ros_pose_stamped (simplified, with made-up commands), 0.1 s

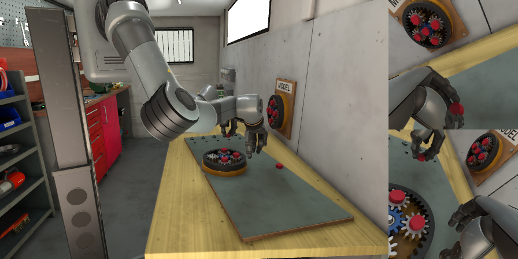R 499 -199 941, -1 0 -100, 85 53 -1, 43, tips 17 17 124, 26 76 125, 6 77 125, -13 40 66. L 543 47 935, 0 0 -100, -99 -15 0, 19, tips 16 -27 124, 25 -62 124, 6 -62 125, -14 -42 57. Base. Camera -20 -846 1278, 38 88 -29, 92 -40 -2
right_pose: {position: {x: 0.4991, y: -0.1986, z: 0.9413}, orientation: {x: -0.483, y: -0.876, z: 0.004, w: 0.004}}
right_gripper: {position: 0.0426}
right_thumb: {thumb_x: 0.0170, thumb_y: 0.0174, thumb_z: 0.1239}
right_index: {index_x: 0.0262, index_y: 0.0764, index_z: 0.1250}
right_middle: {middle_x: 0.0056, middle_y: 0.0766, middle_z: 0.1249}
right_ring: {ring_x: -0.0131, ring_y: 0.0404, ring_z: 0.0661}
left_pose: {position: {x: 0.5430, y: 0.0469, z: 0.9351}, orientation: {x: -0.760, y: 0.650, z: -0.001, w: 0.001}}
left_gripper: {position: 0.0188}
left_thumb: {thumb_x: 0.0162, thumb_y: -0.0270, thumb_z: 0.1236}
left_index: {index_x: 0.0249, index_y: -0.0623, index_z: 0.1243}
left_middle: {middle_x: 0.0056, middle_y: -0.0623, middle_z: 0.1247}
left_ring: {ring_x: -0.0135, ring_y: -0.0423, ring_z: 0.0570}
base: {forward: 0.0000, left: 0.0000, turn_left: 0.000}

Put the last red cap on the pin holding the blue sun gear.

right_pose: {position: {x: 0.5470, y: -0.2098, z: 0.9328}, orientation: {x: -0.456, y: -0.890, z: 0.000, w: 0.000}}
right_gripper: {position: 0.0429}
right_thumb: {thumb_x: 0.0171, thumb_y: 0.0172, thumb_z: 0.1240}
right_index: {index_x: 0.0267, index_y: 0.0765, index_z: 0.1250}
right_middle: {middle_x: 0.0056, middle_y: 0.0767, middle_z: 0.1249}
right_ring: {ring_x: -0.0133, ring_y: 0.0404, ring_z: 0.0658}
left_pose: {position: {x: 0.5045, y: 0.0108, z: 0.9386}, orientation: {x: -0.755, y: 0.656, z: 0.000, w: 0.001}}
left_gripper: {position: 0.0041}
left_thumb: {thumb_x: 0.0187, thumb_y: -0.0436, thumb_z: 0.1190}
left_index: {index_x: 0.0239, index_y: -0.0549, index_z: 0.1219}
left_middle: {middle_x: 0.0056, middle_y: -0.0550, middle_z: 0.1219}
left_ring: {ring_x: -0.0133, ring_y: -0.0420, ring_z: 0.0572}
